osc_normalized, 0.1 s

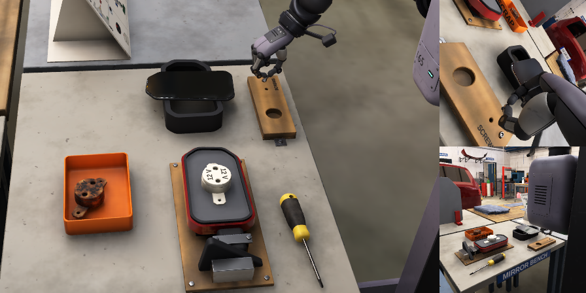R 295 -332 58, 5 1 -100, 97 22 5, 1, tips 14 28 91, 16 44 92, 5 38 53, -9 35 48. Base. Camera 665 871 969, -17 -73 -67, -98 18 6

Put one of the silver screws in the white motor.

[0.096, 0.152, 0.025, 0.001, 0.000, 0.021, 1.00, 0.000, 0.000, 0.000, 0.000, 0.000, 0.000, 0.000, 0.000, 0.000, 0.000, 0.000, 0.000, 0.000, 0.000, 0.000]
